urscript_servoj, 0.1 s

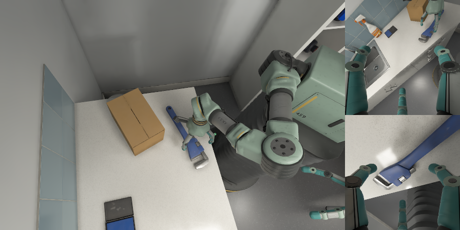R joints 104 -18 117 135 73 89 -130, 335 -332 77, 10 14 -99, -97 22 -7, 123, tips 0 -69 147, 61 35 147, -60 35 147. L joints 83 39 -47 138 -125 96 -82, 403 38 338, 38 -66 -65, -87 -49 0, 142, tips 0 82 147, 71 -41 147, -71 -41 147. Torso joints 447. Camera 664 -339 909, -40 -15 -91, -54 84 10
servoj([1.8148, -0.3158, 2.0501, 2.3638, 1.2714, 1.5452, -2.2690]) # right
rq_move(35) # right
set_thumb([0.000, -0.069, 0.147]) # right
set_index([0.061, 0.035, 0.147]) # right
set_middle([-0.060, 0.035, 0.147]) # right
servoj([1.4407, 0.6814, -0.8169, 2.4025, -2.1756, 1.6815, -1.4391]) # left
rq_move(0) # left
set_thumb([0.000, 0.082, 0.147]) # left
set_index([0.071, -0.041, 0.147]) # left
set_middle([-0.071, -0.041, 0.147]) # left
set_torso([0.447])

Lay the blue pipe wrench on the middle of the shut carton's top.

servoj([1.7360, -0.3460, 2.0798, 2.3409, 1.3676, 1.5237, -2.2414]) # right
rq_move(76) # right
set_thumb([0.000, -0.065, 0.148]) # right
set_index([0.051, 0.030, 0.148]) # right
set_middle([-0.051, 0.029, 0.148]) # right
servoj([1.4444, 0.6794, -0.8164, 2.4014, -2.1743, 1.6835, -1.4382]) # left
set_torso([0.446])
